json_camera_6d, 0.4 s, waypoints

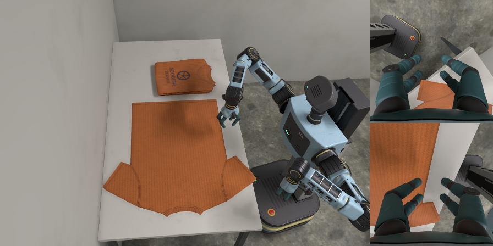R 220 -4 1736, -3 61 79, 95 -23 21, 35, tips 19 -26 131, 19 26 131, -19 26 131, -19 -26 131. L 447 313 1502, -2 60 80, -65 59 -47, 36, tips 19 26 131, 19 -26 131, -19 -26 131, -19 26 131. Base. Camera 1492, 3 -61 -79
{"right": {"position": [0.220, -0.004, 1.736], "rotation": [-0.314, -0.760, 0.569, 0.949, -0.234, 0.212], "gripper": 0.035, "thumb": [0.019, -0.026, 0.131], "index": [0.019, 0.026, 0.131], "middle": [-0.019, 0.026, 0.131], "ring": [-0.019, -0.026, 0.131]}, "left": {"position": [0.447, 0.313, 1.502], "rotation": [0.757, 0.531, -0.381, -0.653, 0.594, -0.470], "gripper": 0.036, "thumb": [0.019, 0.026, 0.131], "index": [0.019, -0.026, 0.131], "middle": [-0.019, -0.026, 0.131], "ring": [-0.019, 0.026, 0.131]}, "base": [0.000, 0.000, 0.000]}

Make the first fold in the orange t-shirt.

{"right": {"position": [0.219, -0.004, 1.737], "rotation": [-0.315, -0.760, 0.569, 0.949, -0.234, 0.212], "gripper": 0.035, "thumb": [0.019, -0.026, 0.131], "index": [0.019, 0.026, 0.132], "middle": [-0.019, 0.026, 0.132], "ring": [-0.019, -0.026, 0.132]}, "left": {"position": [0.446, 0.313, 1.502], "rotation": [0.757, 0.531, -0.382, -0.653, 0.592, -0.473], "gripper": 0.036, "thumb": [0.019, 0.026, 0.131], "index": [0.019, -0.027, 0.131], "middle": [-0.019, -0.027, 0.131], "ring": [-0.019, 0.026, 0.132]}, "base": [0.018, -0.056, -0.094]}
